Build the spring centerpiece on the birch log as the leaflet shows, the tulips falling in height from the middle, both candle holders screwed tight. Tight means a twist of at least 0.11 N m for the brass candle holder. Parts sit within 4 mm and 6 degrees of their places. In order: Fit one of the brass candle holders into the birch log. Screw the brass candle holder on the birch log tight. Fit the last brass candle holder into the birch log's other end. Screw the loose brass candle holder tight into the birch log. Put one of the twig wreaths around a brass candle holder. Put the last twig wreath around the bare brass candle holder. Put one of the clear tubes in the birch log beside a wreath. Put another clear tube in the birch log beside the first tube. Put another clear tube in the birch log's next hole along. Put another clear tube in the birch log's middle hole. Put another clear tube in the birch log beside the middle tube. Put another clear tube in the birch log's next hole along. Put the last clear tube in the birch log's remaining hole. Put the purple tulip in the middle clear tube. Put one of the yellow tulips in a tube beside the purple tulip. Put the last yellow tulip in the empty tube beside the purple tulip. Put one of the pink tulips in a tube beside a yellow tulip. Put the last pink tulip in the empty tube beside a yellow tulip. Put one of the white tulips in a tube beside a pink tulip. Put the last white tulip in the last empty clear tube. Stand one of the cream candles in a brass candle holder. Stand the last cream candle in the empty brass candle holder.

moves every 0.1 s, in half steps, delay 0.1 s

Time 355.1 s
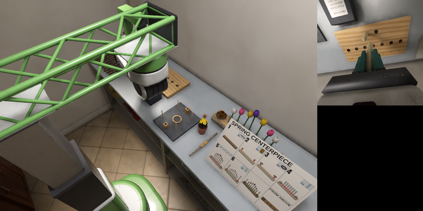C550 R479709535500600501438500579020e437644463

R613500426e511508504
R606502415e511508504
R598502406e513510504
R598502402e519512506
R595504397e525516508
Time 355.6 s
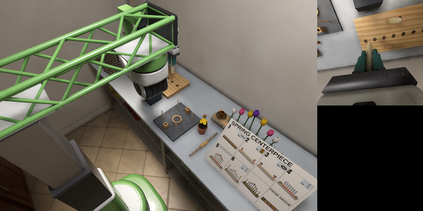C550 R507708514500600501438500579020e440645465

R592504393e530514510
R588502392
R588500394
R588502394
R588502392e570516517
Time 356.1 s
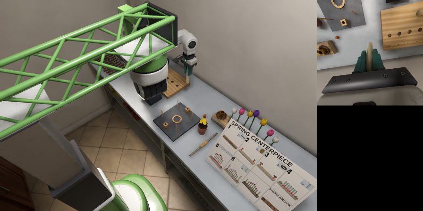C550 R532709486500600501438500579020e449650467

R588502392e578510517
R588502394e588512514
R588502394e598516509
R589500395e606516503
R593502398e614514498
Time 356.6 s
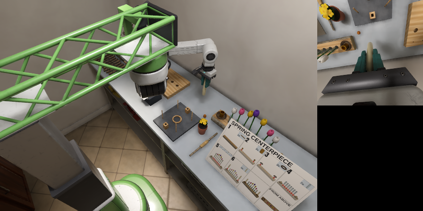C550 R555710457500600500438500579020e471654471

R593504402e617514490
R588518413e609518481
R574530428e592520476
R549540453e556524478
R525542477e527524483
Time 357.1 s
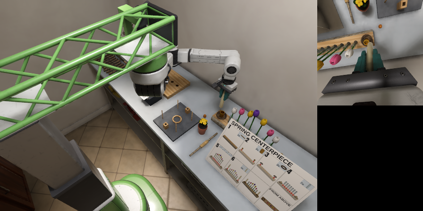C550 R577715434500600500438500579020e500658468

R509530492e507516492
R501516498
hold
R500500500
hold
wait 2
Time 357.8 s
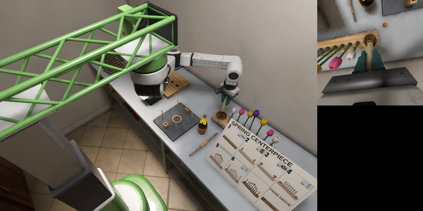C550 R580720433501600500438500579020e503662465

hold
R498504499
R499508497
R499514497
R500516500500498500500
R500522500
R500526500
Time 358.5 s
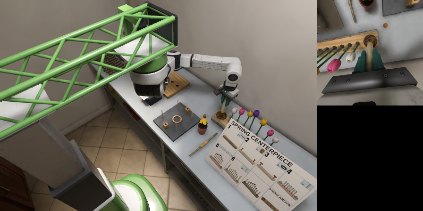C550 R579723432501600500438500579020e503663465

R498526499
R498518499
R500510500
hold
hold
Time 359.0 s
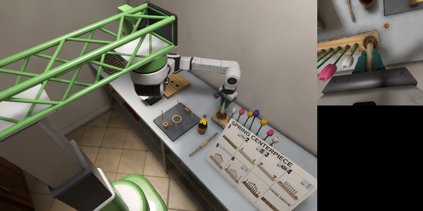C550 R579729433500600500438500578020e503666464

hold
R500498500500500500512
hold
hold
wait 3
R498490499
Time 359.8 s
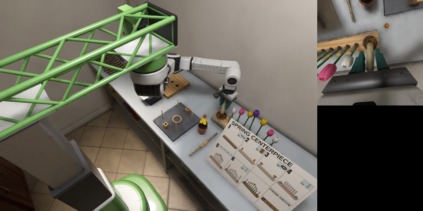C550 R579729433500600500438500578032e503666464

R498474499
R500456500e505474510
R500444500
R500434500
R501426498
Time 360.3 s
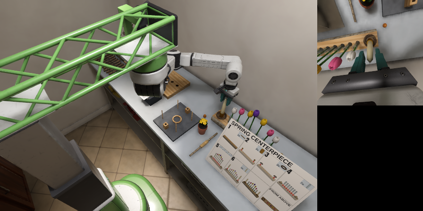C550 R579720433501600500438500578032e503662465

R492424506499500502503
R479428518e486460518
R458438539e454460525
R433452562
R413468579500500500503
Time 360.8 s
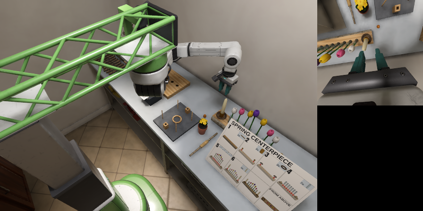C550 R573700438500600500438500578033e500652470

R404484586
R402494588e377492504
R401502590e382490495
R401506590e389492486
R401508590e395494480
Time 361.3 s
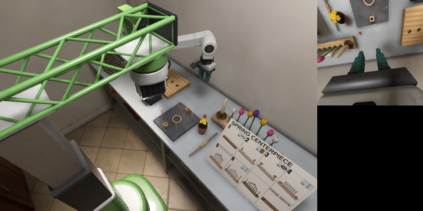C550 R547698462501600500438500578035e469649472

R401510590e401492476
R403510590
R403510590
R402512588
R402512588e440492472
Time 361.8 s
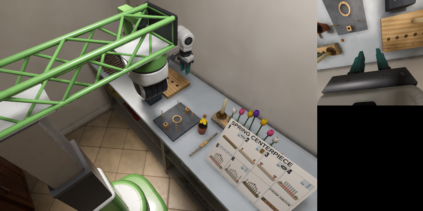C550 R521701486500600500438500578035e443648465

R404512588e452484478
R403514590
R401516590
R402522588
R406530587e489496494
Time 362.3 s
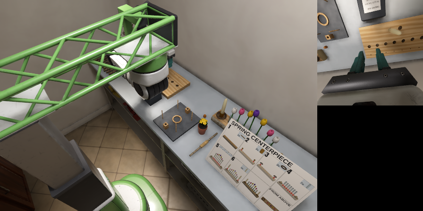C550 R495705510500600499438501578035e431647459

R412540581
R422550569501500503500
R445554551
R471550530
R487538513
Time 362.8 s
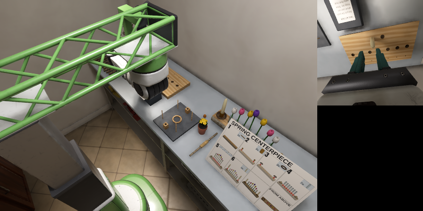C550 R475717527500600499438500578035e431649458

R497520503
R502508501
R502502501
hold
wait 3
R500508500
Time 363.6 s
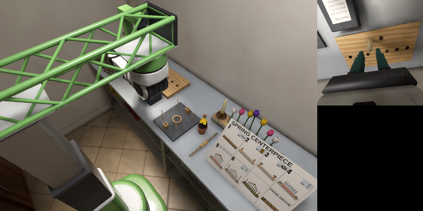C550 R474721528499600500438500578035e432652458

R500518500
R500536500501502498500
R500550500
R500562500e513526498
R500564500e517524499
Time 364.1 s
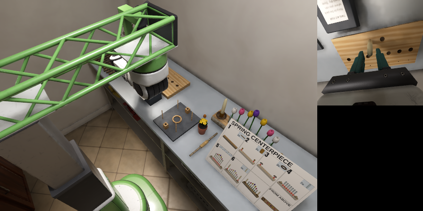C550 R474730529500600500438500579035e434656458

R501558498
R501546498
R500530500
R500514500
R500504500
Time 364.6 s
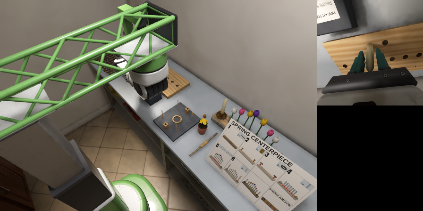C550 R474742529500600500438500579035e438662457

hold
R500500500500500500480
hold
hold
hold
hold
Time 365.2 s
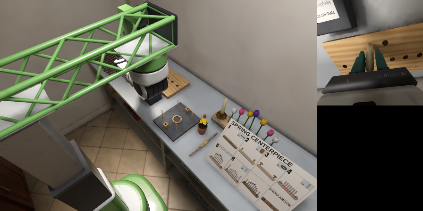C550 R474743529500600500438500579031e438662457

hold
hold
R500498500500500500492
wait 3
R501492498
R501482498
R498470499
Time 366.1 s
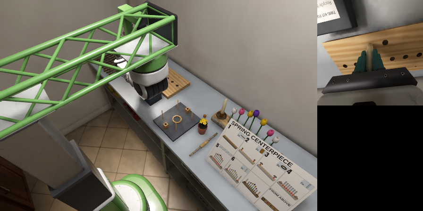C550 R474742528500600500438500579020e438662457

R500460500
R503440499
R507422492e476462503
R520410479e472454501
R536410461
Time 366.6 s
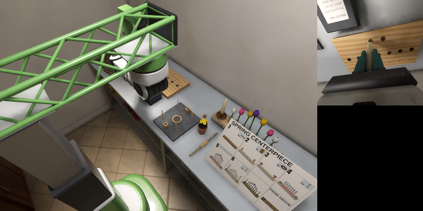C550 R475726527500600501438500579020e433656457

R558432439
R575462419
R588484405e497504497
R593492396e506508502
R593494392e515514505
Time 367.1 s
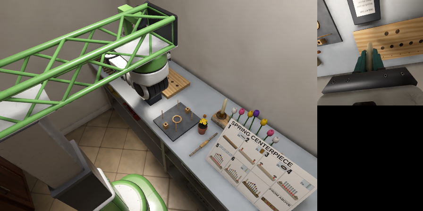C550 R493714508500600501438499579020e429651456

R593494392e524516510
R593496390e535518516
R593496390e546518521
R593494392
R591494391
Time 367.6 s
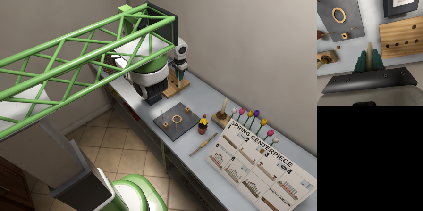C550 R518712479500600501438499579020e436655459

R591494391
R591494391e592520528
R591494391e603518526
R589494390e613512522
R589492390e625490524
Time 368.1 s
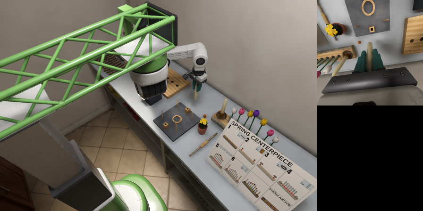C550 R542711450500600500438500579020e458660466

R588492392e632488516
R590494393e637502499
R590494393e640512483
R590494393e640510470
R590494393e640488466
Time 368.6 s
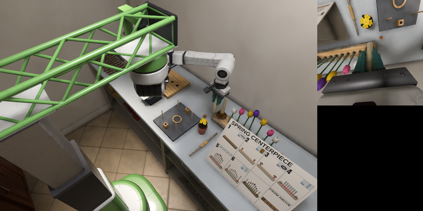C550 R566709421500600500438499579020e494660468

R592494393e640470460
R594494394e633476447
R593492396e624488431
R595492397e614490422
R596492399e606486415
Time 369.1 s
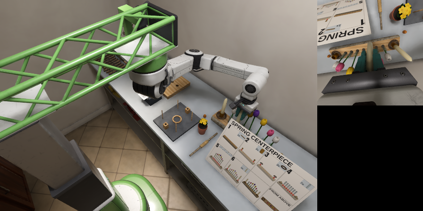C550 R588708396499600500438499579020e531656455

R600494402e598484408
R603494405e592478400
R607494411e584476393
R614496424499500497500e575474388
R617502438
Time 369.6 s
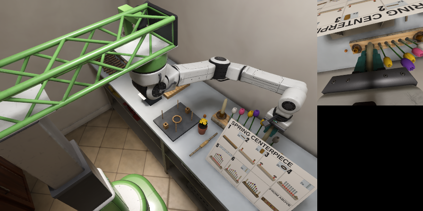C550 R614706370499600500438499579020e557652428

R603526456
R579552471
R548560488
R524554497
R511534504
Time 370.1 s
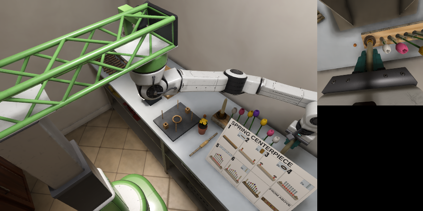C550 R637717358499600500438500579020e568650402

R505516504
hold
hold
hold
hold
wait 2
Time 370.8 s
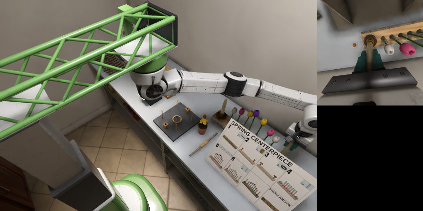C550 R638720358500600500438500579020e568652400

hold
R499500502
hold
hold
R498498499
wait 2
R500504500502498501500
